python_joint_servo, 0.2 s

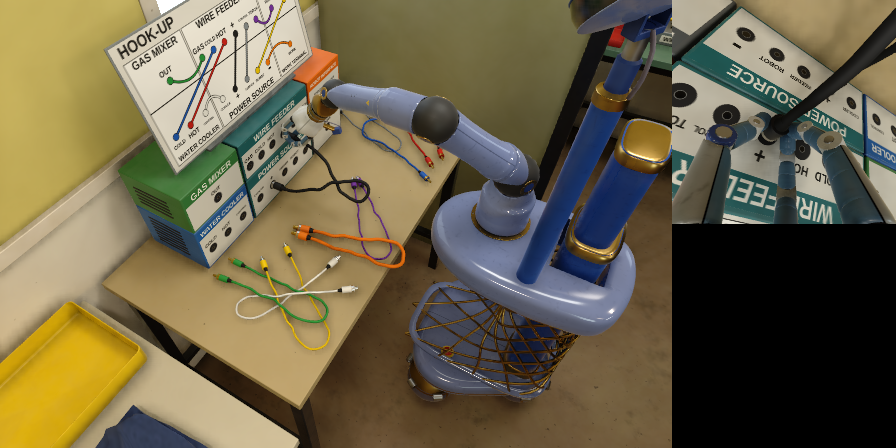R joints -55 44 -66 95 -112 -36 51, 684 102 1005, 62 3 -78, -3 100 2, 12, tips 0 -25 150, 5 8 147, -4 7 145. Torso joints 500. Base. Camera -34 956 1911, 36 -53 -76, -85 -52 -4
arm.servo_j([-0.961, 0.773, -1.151, 1.666, -1.949, -0.634, 0.894])
arm.gripper.move(0.012)
arm.move_thumb(0.000, -0.025, 0.150)
arm.move_index(0.005, 0.008, 0.147)
arm.move_middle(-0.004, 0.007, 0.145)
torso.move(0.500)
base.move(0.000, 0.000, 0.000)

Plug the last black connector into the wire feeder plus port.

arm.servo_j([-0.964, 0.770, -1.155, 1.667, -1.950, -0.629, 0.891])
arm.gripper.move(0.042)
arm.move_thumb(0.000, 0.018, 0.126)
arm.move_index(-0.030, -0.023, 0.102)
arm.move_middle(0.028, -0.016, 0.111)
